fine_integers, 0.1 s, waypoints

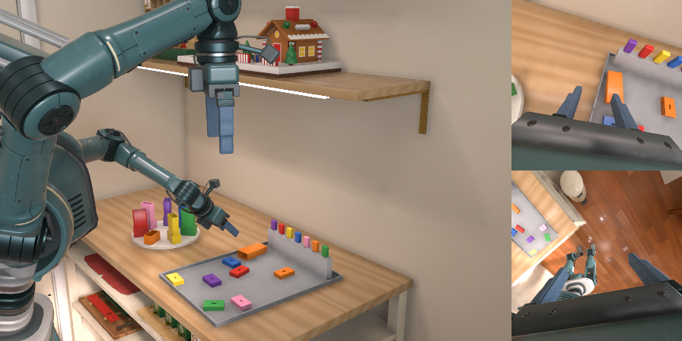R 389 -283 540, 0 0 -100, 0 -100 0, 110. L 523 393 90, 61 32 -72, 46 -89 -1, 53. Base. Camera 245 -1128 737, 23 93 -28, 97 -24 -1
38863,-28327,53980,31407,-4,11,11000,52346,39289,9032,-26820,-6438,-10762,5344,0,0,0

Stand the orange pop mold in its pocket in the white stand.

38820,-28344,53897,31414,-10,4,11000,55830,36339,6532,-26550,-6989,-10652,5344,-16,3,2
